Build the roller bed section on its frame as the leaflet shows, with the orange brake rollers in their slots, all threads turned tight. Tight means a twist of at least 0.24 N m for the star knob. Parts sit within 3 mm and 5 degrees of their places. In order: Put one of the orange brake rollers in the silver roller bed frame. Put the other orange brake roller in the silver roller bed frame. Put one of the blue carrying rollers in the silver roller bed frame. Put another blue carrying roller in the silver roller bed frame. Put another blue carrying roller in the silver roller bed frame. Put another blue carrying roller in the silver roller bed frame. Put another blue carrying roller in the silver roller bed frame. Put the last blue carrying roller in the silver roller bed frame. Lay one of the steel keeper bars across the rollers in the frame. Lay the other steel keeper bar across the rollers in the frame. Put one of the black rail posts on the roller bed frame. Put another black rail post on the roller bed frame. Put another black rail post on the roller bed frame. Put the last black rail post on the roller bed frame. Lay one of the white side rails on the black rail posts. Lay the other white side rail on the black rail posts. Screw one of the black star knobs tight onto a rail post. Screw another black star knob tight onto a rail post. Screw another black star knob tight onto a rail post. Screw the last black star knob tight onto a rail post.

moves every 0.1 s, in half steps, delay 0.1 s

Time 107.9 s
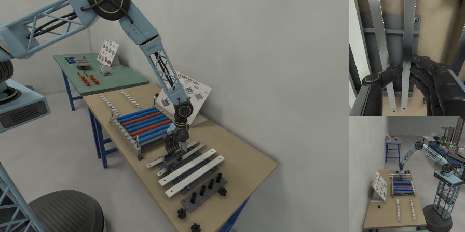C532 R520659416500600500436499577016t500478676i530518678m500518678r470518678e453496403

R495444524500514500500
R489434542500528500500
R487434558500542500500
R486442565500552500500
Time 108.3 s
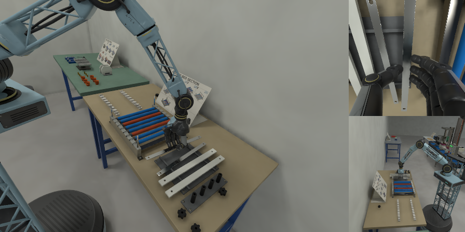C532 R519650420500600501444499583016t500478676i530518678m500518678r470518678e448490407

R487450567500558500500
R488456564498558502500
R488460564498558502500
R488464564500558500500
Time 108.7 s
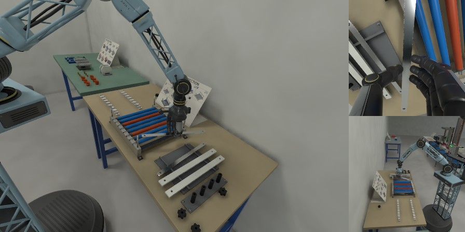C532 R516639433500600500480500598016t500478676i530518678m500518678r470518678e440483420

R486466565500558500500
R484464565500558500500e459492565
R484464571500560500500
R485464577500560500500
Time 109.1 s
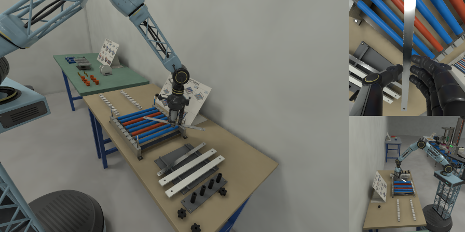C532 R513632447500600500523500597016t500479676i530518678m500518678r470518678e432481432

R483464586500558500500
R481464597500556500500
R476468610500548500500i500492497m500493498
R475474615500540500500
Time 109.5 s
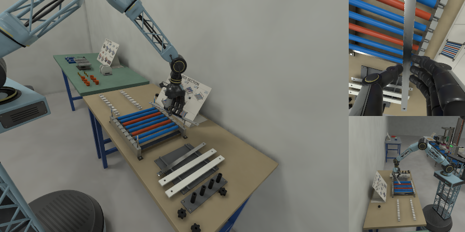C532 R509624467500600500565500576016t500479676i530518678m500518678r470517678e420481449

R478488601500526500500
R484500582500514500500
R489512558
R492516539
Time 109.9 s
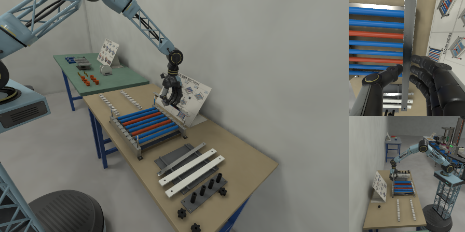C532 R504622487500600500577500564016t500479676i530518678m500518678r470518678e415485458

R496518519
R497516507e502512510
R500508500e501508506
Re500502502
